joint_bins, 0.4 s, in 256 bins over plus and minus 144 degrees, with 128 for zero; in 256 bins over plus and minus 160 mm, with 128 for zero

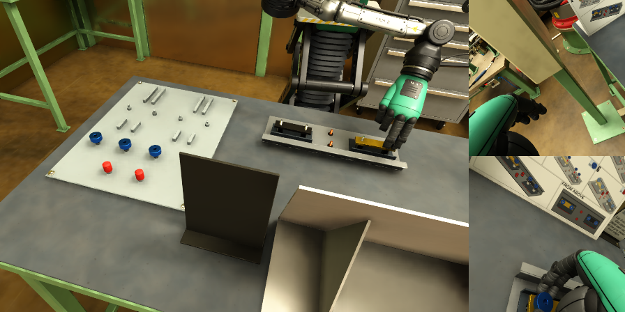R joints 74 5 -90 80 34 -93 103, 515 66 42, 0 1 -100, 90 -43 0, 18, tips 15 30 124, 23 62 125, 6 64 124, -10 42 56, -22 42 51. L joints -4 45 51 123 63 -102 -4, 352 481 229, 0 0 -100, -100 0 0, 96, tips 15 12 123, 21 -106 124, 4 -106 125, -13 -107 122, -28 -104 102. Torso joints 284. Base. Camera 1056 -263 457, -72 -3 -69, -10 99 6

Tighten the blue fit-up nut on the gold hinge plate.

127 123 130 121 128 122 136 7 129 128 128 128 128 128 128 128 128 128 128 128 128 128 128 128 128 128 128 128 128 128 255 128 128 128 128 128 128 128 128 128 128 128 128 128 128 128 128 128 128 128
